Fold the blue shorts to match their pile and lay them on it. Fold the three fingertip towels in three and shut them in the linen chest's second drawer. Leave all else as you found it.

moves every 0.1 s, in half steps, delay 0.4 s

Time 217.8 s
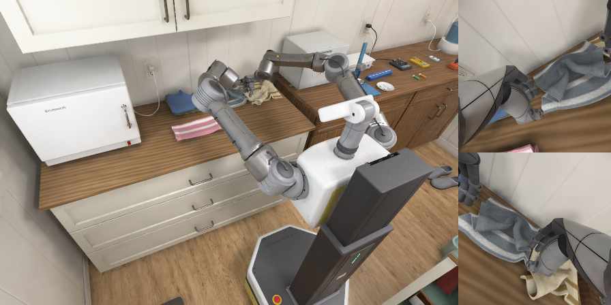C545 R536714585497600506458494591029t515528634i525573635m507573635r489574631e628643529 L494714566496600505557507418032t515473634i525426635m506425635r489425631e489639460

R502500501 L503500499
hold
hold
L501498498
hold
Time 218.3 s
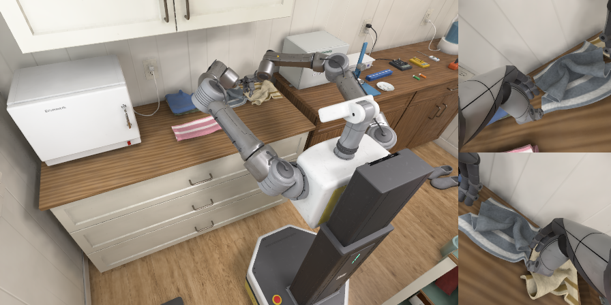C545 R536714586497600506458493591029t515528634i525573635m507573635r489574631e628643529 L494714566496600506557507418032t515473634i525426635m506425635r489425631e489639461

R502502497 L501502498i500499500r500501500
R501510498 L501510498t500495499i500501500m500502499
R501518498 L501518498t500499500i500500501m500501500
R500522500 L500522500t500498500i499500500r500501500
R501524498 L500524500t500495499i500503499m500502500
R501524498 L501526498t500501500i500501500m500501500
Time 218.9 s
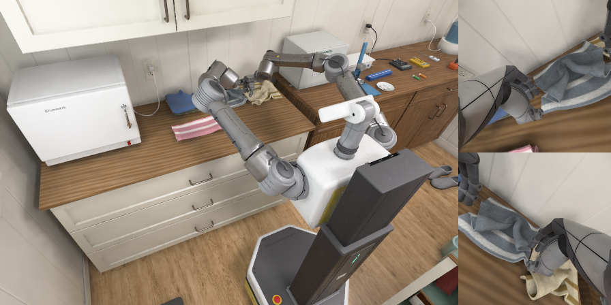C545 R536714586497600506458493591029t515528634i525573635m507573635r489574631e628644529 L494714566496600506557507418032t515473634i525425635m506425635r489425631e489640461

R499524497 L501524498
R498524499 L501524498t499503501m500499500
R501524498 L501522498
R501520498 L500520500
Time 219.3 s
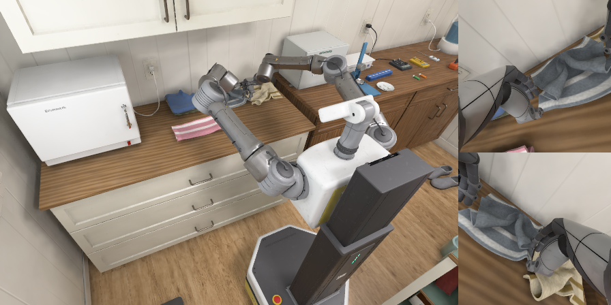C545 R536720586497600506458494591029t515528634i525573635m507573635r489574631e627647529 L493720567496600505557507418026t515469634i525427635m506427635r489426631e489643462

R501514498 L500514500
hold
hold
Ri500500501
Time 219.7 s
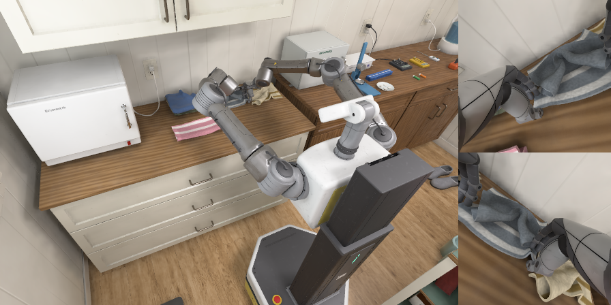C545 R536725586497600506458494591029t515528634i525573635m507573635r489574631e626649530 L493725567496600505557507418029t515472634i525426636m506427635r489426631e489645463

hold
Rt500502500i500499500m500498500r500497500 Lt501496500i500504500m500503500r500503500
Rt501504500i500495500m500496500r500495500 Lt501494500i500505500m500505500r500505500
Rr500495500 Li500506500r500505500
